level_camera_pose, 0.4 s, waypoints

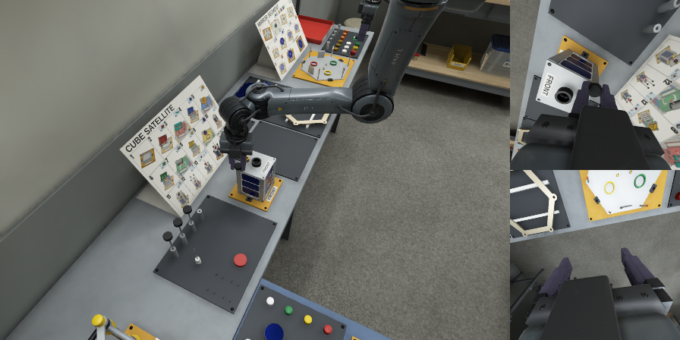R 465 584 1263, 0 100 0, 42 0 91, 94. L -51 712 626, 0 100 0, -99 0 10, 24. Base. Camera 862, 0 76 65, 100 0 0
R616646566500600500542500591094 L487678407500600500401500510024 B500500500

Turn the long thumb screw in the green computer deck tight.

L487678406500600500412500548000
